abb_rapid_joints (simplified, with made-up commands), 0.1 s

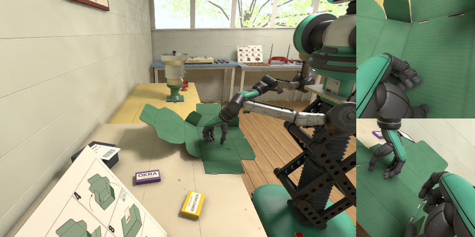R joints -16 22 -23 131 -4 -44 18, 399 -81 96, 39 14 -91, 86 30 41, 29, tips 16 16 107, 16 78 107, 6 43 74, -10 40 66, -21 39 59. L joints 34 18 -37 79 43 -64 -22, 530 58 20, -5 5 -100, -64 77 7, 37, tips 15 -21 124, 20 -72 126, 4 -72 126, -12 -73 122, -27 -75 109. Torso joints 306. Base. Camera 703 856 470, 0 -92 -40, -100 1 -1
T_ROB_R: MoveAbsJ [-16.1,22.1,-22.6,131.4,-4.3,-44.4,18.1], v10, fine, tool0;
T_ROB_R: g_MoveTo 29.4;
T_ROB_R: Set_thumb [15.9,16.2,106.8];
T_ROB_R: Set_index [16.0,77.7,107.5];
T_ROB_R: Set_middle [6.1,43.3,74.1];
T_ROB_R: Set_ring [-9.7,40.5,66.0];
T_ROB_R: Set_little [-21.4,39.4,59.2];
T_ROB_L: MoveAbsJ [34.4,17.6,-37.0,79.0,43.1,-64.3,-21.9], v10, fine, tool0;
T_ROB_L: g_MoveTo 36.6;
T_ROB_L: Set_thumb [14.9,-20.8,124.4];
T_ROB_L: Set_index [20.4,-72.3,125.7];
T_ROB_L: Set_middle [3.8,-72.5,125.7];
T_ROB_L: Set_ring [-12.3,-73.1,121.7];
T_ROB_L: Set_little [-27.4,-74.9,109.0];
Set_torso [306.2];
Set_base [0.0,0.0,0.0];

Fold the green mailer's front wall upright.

T_ROB_R: MoveAbsJ [-16.2,16.0,-26.5,126.3,-11.8,-41.9,18.8], v300, fine, tool0;
T_ROB_R: Set_thumb [15.7,15.8,107.0];
T_ROB_R: Set_index [15.4,77.7,107.2];
T_ROB_R: Set_middle [6.1,43.7,74.3];
T_ROB_R: Set_ring [-9.6,40.5,66.3];
T_ROB_R: Set_little [-21.4,39.5,59.6];
T_ROB_L: MoveAbsJ [34.5,17.3,-37.7,77.4,42.4,-64.7,-22.0], v100, fine, tool0;
T_ROB_L: g_MoveTo 35.4;
T_ROB_L: Set_thumb [15.5,-21.2,124.3];
T_ROB_L: Set_index [20.9,-69.6,125.3];
T_ROB_L: Set_middle [3.9,-72.3,125.5];
T_ROB_L: Set_ring [-12.4,-73.0,121.7];
T_ROB_L: Set_little [-27.4,-74.8,109.0];
Set_base [0.1,0.0,0.0];
